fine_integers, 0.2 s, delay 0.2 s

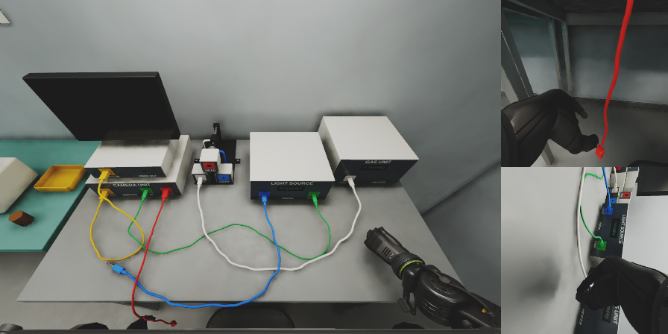R 333 -371 893, 58 -50 -64, 64 76 -1, 0, tips 12 34 103, 15 43 105, 5 37 57, -8 35 50, -18 34 46. L 136 347 567, 28 -58 -76, -90 -43 0, 20, tips 13 -17 104, 13 -62 105, 5 -36 62, -8 -34 56, -18 -33 50. Base. Head 0 50. Camera 127 -1 1459, 65 0 -76, 0 -100 0
33325,-37124,89252,7842,21597,-3754,0,1225,3426,10336,1482,4333,10522,534,3701,5702,-845,3479,5037,-1783,3411,4565,13572,34685,56717,22411,-14087,8233,1950,1266,-1696,10392,1287,-6188,10494,542,-3625,6221,-840,-3364,5553,-1806,-3276,5006,0,0,0,-8,8686

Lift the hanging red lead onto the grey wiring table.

33327,-37134,89210,7846,21596,-3753,0,1278,3842,10294,1502,3997,10399,533,3695,5643,-853,3495,5011,-1750,3416,4576,13888,33265,56343,22414,-14084,8246,1389,1270,-1988,10392,1287,-5893,10495,541,-3651,6172,-846,-3373,5490,-1785,-3277,5018,2,1,1,0,8692
